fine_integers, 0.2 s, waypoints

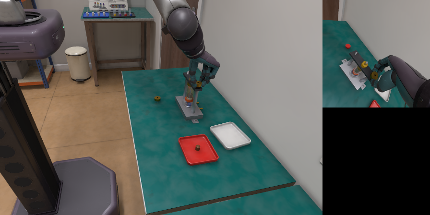R 588 -118 151, 0 0 -100, 93 36 0, 19, tips 15 29 124, 24 64 125, 5 62 125, -10 43 56, -22 42 51. Base. Camera 306 -677 485, 21 78 -59, 97 -23 5
58801,-11780,15061,-17753,-25908,27,1896,1451,2913,12390,2367,6420,12479,543,6200,12521,-1046,4320,5565,-2181,4153,5092,0,0,0

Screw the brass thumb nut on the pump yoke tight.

58610,-11725,15213,-25325,-18622,11,394,1815,4429,11947,2234,5733,12269,541,5540,12193,-1024,4270,5574,-2117,4099,5157,10,17,2
